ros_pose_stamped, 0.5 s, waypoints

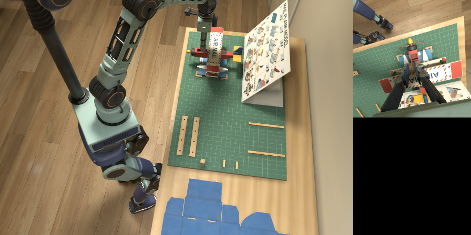R 528 143 1026, 0 -1 -100, 56 83 -1, 18. Base. Camera -35 -756 2176, 21 45 -87, 90 -44 -1
pose: {position: {x: 0.5277, y: 0.1425, z: 1.0258}, orientation: {x: -0.296, y: -0.955, z: 0.004, w: 0.000}}
gripper: {position: 0.0178}
base: {forward: 0.0000, left: 0.0000, turn_left: 0.000}

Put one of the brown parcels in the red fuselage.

pose: {position: {x: 0.5390, y: 0.1496, z: 1.0145}, orientation: {x: -0.296, y: -0.955, z: 0.000, w: -0.003}}
gripper: {position: 0.0114}
base: {forward: -0.0002, left: -0.0001, turn_left: 0.000}
